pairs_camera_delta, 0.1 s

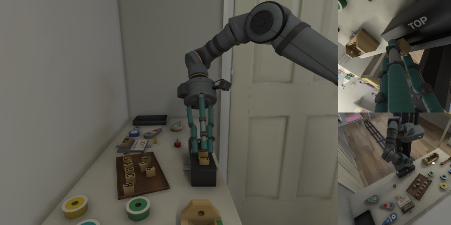R 92 94 523, -1 90 -43, 6 43 90, 30. Base. Camera 320, -4 -97 -25

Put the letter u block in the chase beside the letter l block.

position x=+0 y=+1 z=-1 rotation rx=-0.2 ry=+0.6 rz=-0.3 grip=-5 | base forward=+0 left=+0 turn_left=+0.0
